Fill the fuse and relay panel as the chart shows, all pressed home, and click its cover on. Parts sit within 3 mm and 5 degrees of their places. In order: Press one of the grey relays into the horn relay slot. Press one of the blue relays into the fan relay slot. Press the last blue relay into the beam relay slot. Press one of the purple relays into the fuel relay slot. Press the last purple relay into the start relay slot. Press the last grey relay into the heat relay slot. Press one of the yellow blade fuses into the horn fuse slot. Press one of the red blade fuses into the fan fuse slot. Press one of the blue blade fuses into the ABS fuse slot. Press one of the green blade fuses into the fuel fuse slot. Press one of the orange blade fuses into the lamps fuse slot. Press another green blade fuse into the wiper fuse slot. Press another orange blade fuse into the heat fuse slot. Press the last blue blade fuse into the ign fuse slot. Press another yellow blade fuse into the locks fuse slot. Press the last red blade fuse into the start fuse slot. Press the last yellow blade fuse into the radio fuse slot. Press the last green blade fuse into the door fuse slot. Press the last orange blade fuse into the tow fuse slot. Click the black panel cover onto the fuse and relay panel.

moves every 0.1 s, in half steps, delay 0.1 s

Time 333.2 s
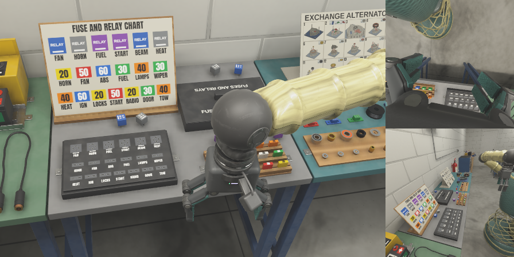C546 R523658346500600500400500495112e629618399

hold
R500494500
R500482500e500482500
R501466498e500464500
R499454497e500454500
R500448500e499454497
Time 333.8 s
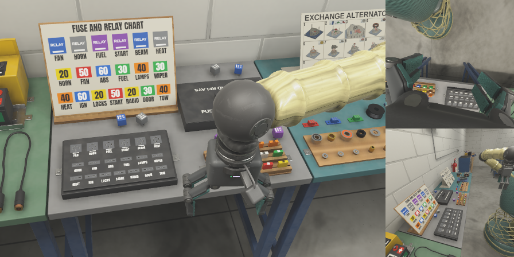C546 R523654346500600500400500494112e629614399

R500450500e501456498
R500456500e501458498
R500462500e500460500
R500462500e499460502
R500464500e499460502
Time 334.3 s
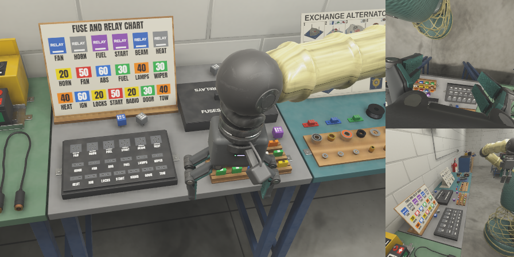C546 R523640346500600500400500494112e629602398

R500472500e499464504
hold
hold
R500500500
hold
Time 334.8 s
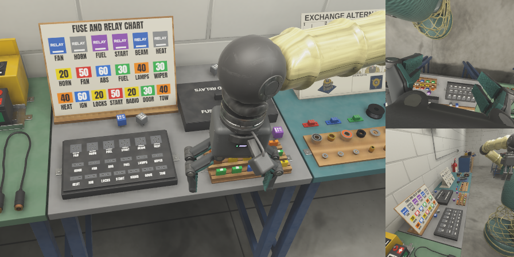C546 R523636346500600500400500494112e629595399

hold
B500500501
B501500507
B503500519
R498500499 B505500533
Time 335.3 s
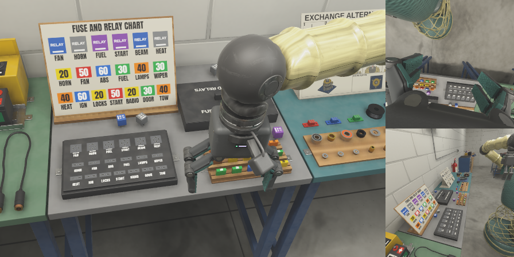C546 R523636345500600500400500493112e628595399

B507500546
B508500557
R499500497 B509501565
B510501572
B511501575
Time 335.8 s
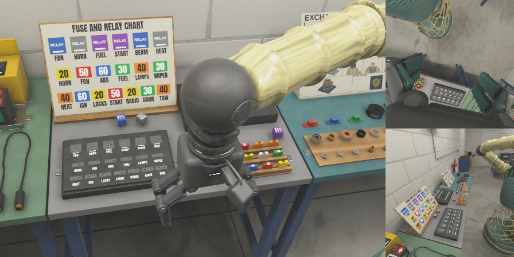C546 R510636330500600500404500473112e606595404

B512501576
B511501573
B510501568
B509501561
B508500552
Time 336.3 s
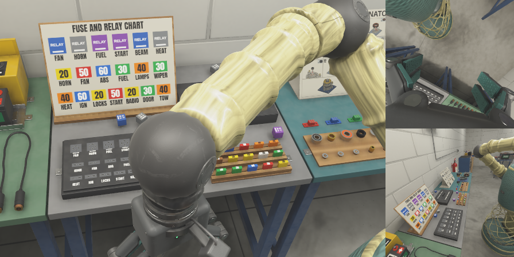C546 R499636307500600500414501449112e570595404

B506500541
B504500527
R502498501 B502500514
R501498503
hold
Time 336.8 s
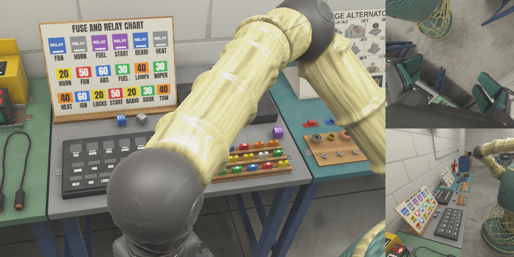C546 R496636297500600500420501439112e554595401

hold
hold
R497512527
R493524557500498500460
R490536587500498500460
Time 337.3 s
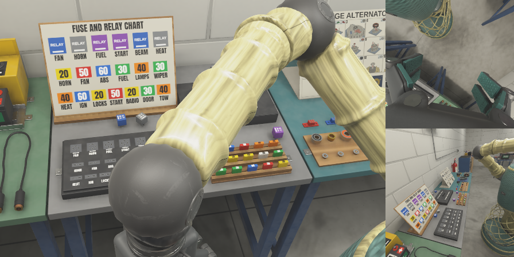C546 R496637301500600500421500439112e554596402

R487544607500498500460
R487548614500496500460
R487548618500496500465
R487548618
R487550618502498501500
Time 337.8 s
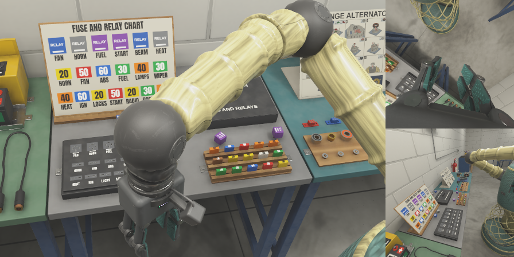C546 R492650330500600499422500437041e563609422

R486550616502496501500
R486550618
R486548618502496501500
R487548618e544552551
R488550616502498501500e542554546
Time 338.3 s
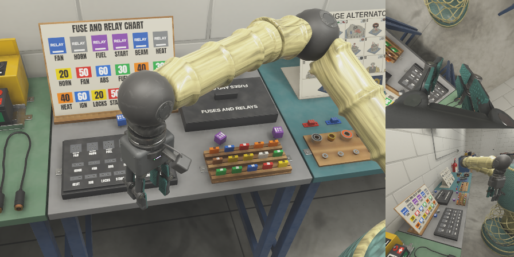C546 R488663362500600500425500434041e575622440

R486550618501496498500
R486550618
R486550618502498501500
R486550618501496503500
R486548616502496501500
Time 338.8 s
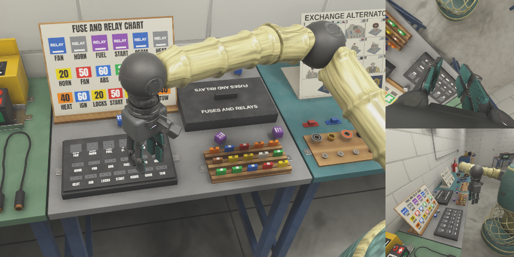C546 R484677394501600499426500432041e586636451

R486548616e528542522
R486548618502498501500
R487550618502496501500
R487548618502496501500
R485548613502496501500
